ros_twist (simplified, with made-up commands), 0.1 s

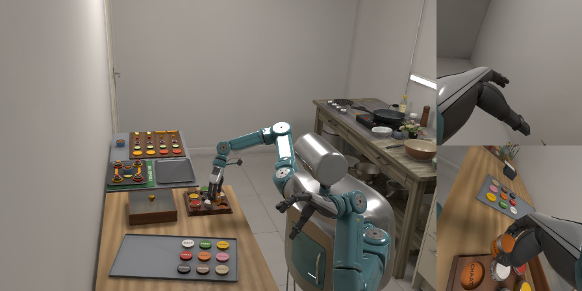R 279 -519 101, 1 0 -100, 77 63 1, 43, tips 15 17 124, 24 75 125, 6 75 125. L 455 260 468, 88 9 -46, -45 -8 -89, 96, tips 15 12 123, 21 -106 124, 4 -106 125. Base. Camera 1036 1012 1059, -41 -83 -38, -90 44 3

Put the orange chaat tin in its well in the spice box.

right_twist: {linear: {x: -0.129, y: -0.082, z: -0.016}, angular: {x: 0.00, y: 0.00, z: 0.04}}
right_gripper: {position: 0.028}
right_thumb: {thumb_x: 0.000, thumb_y: 0.000, thumb_z: 0.000}
right_index: {index_x: 0.000, index_y: 0.000, index_z: 0.000}
right_middle: {middle_x: 0.000, middle_y: 0.000, middle_z: 0.000}
left_twist: {linear: {x: 0.000, y: 0.000, z: 0.000}, angular: {x: 0.00, y: 0.00, z: 0.00}}
left_gripper: {position: 0.096}
left_thumb: {thumb_x: 0.000, thumb_y: 0.000, thumb_z: 0.000}
left_index: {index_x: 0.000, index_y: 0.000, index_z: 0.000}
left_middle: {middle_x: 0.000, middle_y: 0.000, middle_z: 0.000}
cmd_vel: {linear: {x: 0.000, y: 0.000}, angular: {z: 0.00}}
